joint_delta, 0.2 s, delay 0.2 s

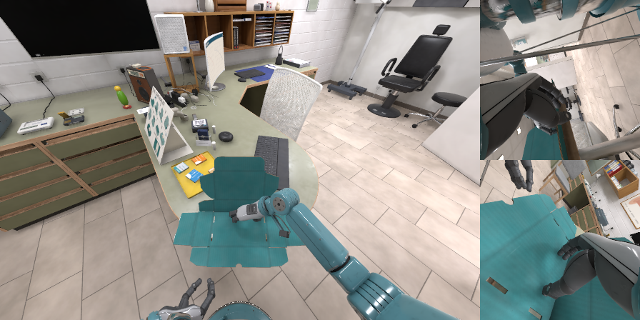R joints 24 12 -36 93 45 -67 -62, 436 -20 768, 24 3 -97, 0 100 3, 71, tips 14 3 124, 21 89 125, 4 89 125. L joints -28 37 -32 105 -26 20 -36, 236 119 728, 84 -24 -48, 19 97 -15, 20, tips 15 -30 124, 21 -64 125, 4 -65 125. Torso joints 317. Base. Camera 146 1 1376, 72 1 -70, 1 -100 0

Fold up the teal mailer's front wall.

R497500501483507515484499t503502501i500501500m500500500 L501504498503501496504501t500501500i500500500 B500500500
